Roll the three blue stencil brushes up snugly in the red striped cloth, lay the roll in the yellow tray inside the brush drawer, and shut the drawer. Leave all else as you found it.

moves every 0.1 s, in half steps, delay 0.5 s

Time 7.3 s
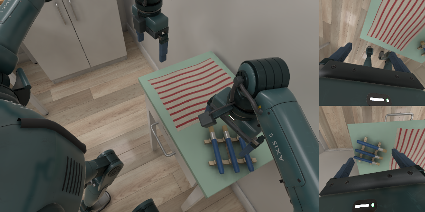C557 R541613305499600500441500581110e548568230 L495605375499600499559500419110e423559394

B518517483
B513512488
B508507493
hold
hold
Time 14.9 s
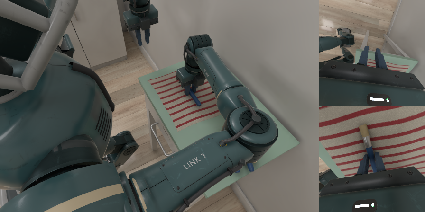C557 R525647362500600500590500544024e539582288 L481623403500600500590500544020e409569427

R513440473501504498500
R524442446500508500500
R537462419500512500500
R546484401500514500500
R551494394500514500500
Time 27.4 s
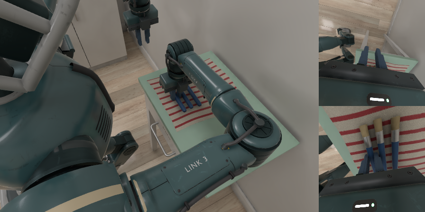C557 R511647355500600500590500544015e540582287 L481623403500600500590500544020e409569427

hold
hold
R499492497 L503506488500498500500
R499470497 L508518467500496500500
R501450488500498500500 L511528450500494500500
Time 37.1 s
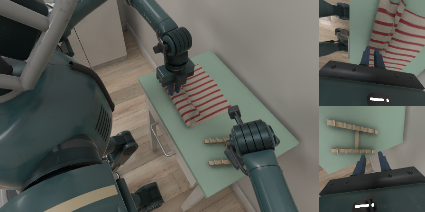C557 R561630296537591520580458542036e540575210 L509637353500600500589500545014e464568412

L493548496
L507538504502502501497
L528512516
L548504525499500502497
L563506532
L569506536500500500500
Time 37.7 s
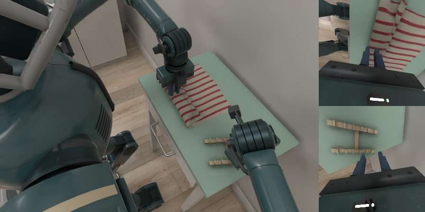C557 R561630296537591519580458542036e540575210 L509640353500600500589500545007e464571412

L563502535
L541490522
L510476507
L466478482
L436494467
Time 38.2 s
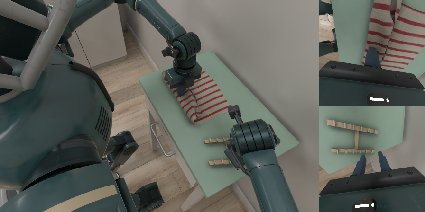C557 R561630296537591519580458542036e540575210 L520643358500600500590500544000e468573409

L449516476
L483528493e500506500
L512522508
L531506515
L548504525
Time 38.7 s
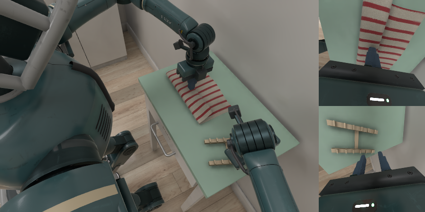C557 R561630296537591519580458542036e540575210 L521639359500600500590500544000e467571410

L563506532
L569506536
L564504533
L541490522
L508476506
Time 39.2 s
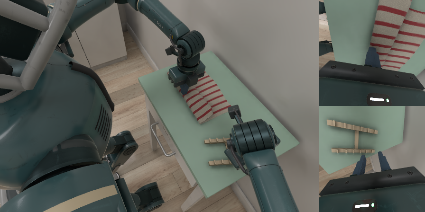C557 R560630296537591519580458542036e540575210 L521643359500600500590500544000e468572409

L468478483
L439492469
L449500476
L478500490
hold
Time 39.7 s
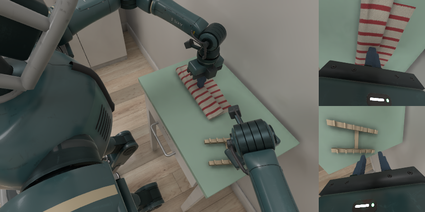C557 R561630296537591519580458542036e540575211 L536641366500600500590500544000e472573405

hold
hold
L495516497
L493528496
L509522504
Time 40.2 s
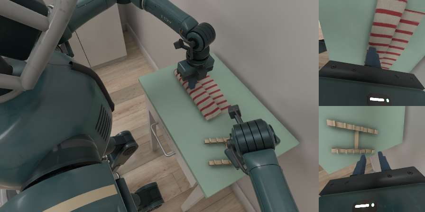C557 R561630296537591519580458542036e540575210 L526639362500600500590500544000e468572408

L531508515
L552506527
L568506535501500503500
L576506538
L569504536
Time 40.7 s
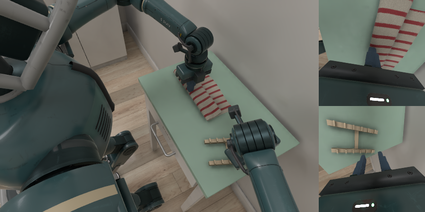C557 R560630296537591519580458542036e540575210 L526643361500600500590500544000e469573408

L544490524
L510476507
L463476480
L431492464e464478536
L446516474
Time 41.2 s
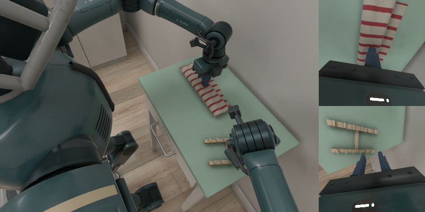C557 R560630296537591519580458542036e540575210 L542643369499600500590501544000e475575403

L481528492
L513522506
L533510515
R500502500 L552508527
L566508534
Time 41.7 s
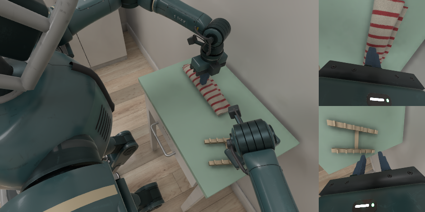C557 R560630296537591519580458542036e540575210 L536640366500600500590500544000e473573404

L576508538
L571506537
L541492525
L512476508
L484468492
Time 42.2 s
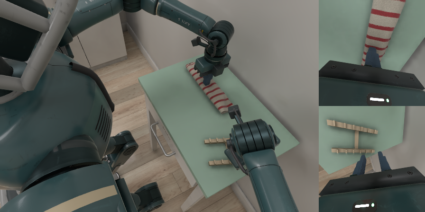C557 R560630296537591519580458542036e540575210 L543643370500600500590500544000e475575402

L468472483
L473484487
L487494494
hold
hold
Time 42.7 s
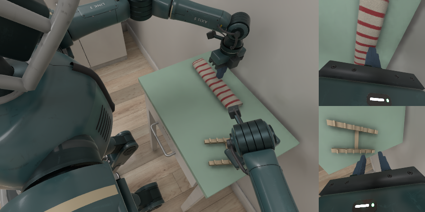C557 R560630296537591519580458542036e540575210 L553639375500600500590500544000e481575394

hold
L501504498500500500540
L502506497500500500540
L504508498500500500540
L503508499500500500540
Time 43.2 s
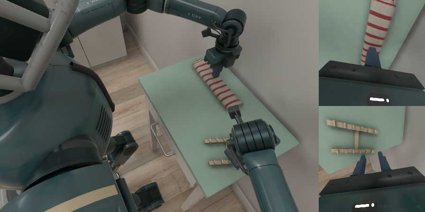C557 R560630296537591519580458542036e540575210 L550637373500600500590500544000e479573397

L501508498500502500540
L501508498498502499540
L502508497498500499540
L501508498500500500533
L501512498
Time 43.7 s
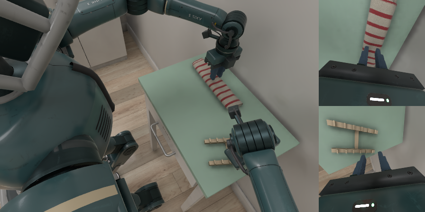C557 R560630296537591519580458542036e540575210 L550638373500600500590500544029e480574397

L500518500
L500526500
L500528500
L500520500
L500512500
